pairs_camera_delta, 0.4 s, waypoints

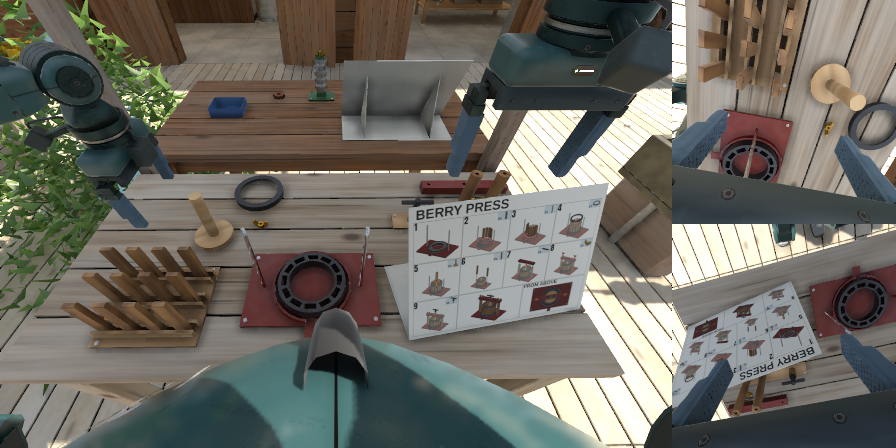R 196 -69 315, 0 66 75, -100 0 0, 110. L -330 -51 501, 1 62 78, 0 -78 62, 110. Base. Head 0 49. Camera 628, 0 -66 -75

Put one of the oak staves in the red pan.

R: position x=+0 y=+0 z=+0 | L: position x=-4 y=+6 z=-4 rotation rx=-2.5 ry=-0.3 rz=-0.4 | base forward=+0 left=+0 turn_left=+0.0
